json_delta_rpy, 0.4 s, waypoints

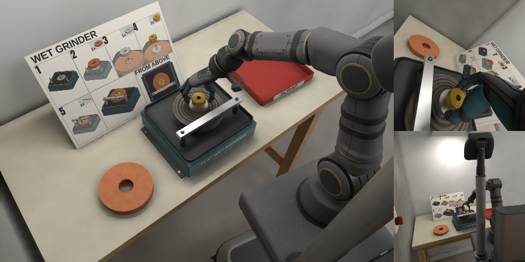R 442 185 151, -1 -1 -100, 47 88 -1, 50, tips 13 7 105, 20 70 105, 5 71 105. Base. Camera -126 464 881, 52 -25 -81, -42 -91 2

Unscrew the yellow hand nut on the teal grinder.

{"arm": {"position": {"x": -0.2, "y": -0.1, "z": -0.1}, "rotation": {"roll": 0.2, "pitch": -0.3, "yaw": -36.9}, "thumb": {"thumb_x": 0.1, "thumb_y": -0.7, "thumb_z": 0.0}, "middle": {"middle_x": 0.0, "middle_y": 0.7, "middle_z": 0.0}}, "base": {"forward": 0.0, "left": -0.1, "turn_left": 0.0}}
